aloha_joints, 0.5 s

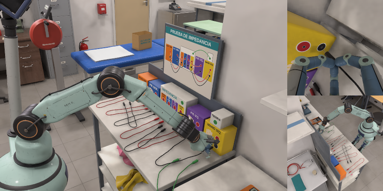R joints 31 48 75 -114 -26 -86, 669 -308 898, 66 2 -75, -75 -3 -66, 2, tips 0 -9 130, 9 3 133, -8 2 133. Torso joints 258. Camera -59 -963 1677, 44 77 -47, 87 -49 1
[0.533, 0.836, 1.310, -1.991, -0.459, -1.499, 0.01, 0.000, -0.009, 0.130, 0.009, 0.003, 0.133, -0.008, 0.002, 0.133, 0.258]

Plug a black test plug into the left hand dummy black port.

[0.511, 0.858, 1.254, -2.117, -0.436, -1.358, 0.00, 0.000, -0.009, 0.130, 0.002, 0.001, 0.129, 0.000, 0.001, 0.128, 0.258]
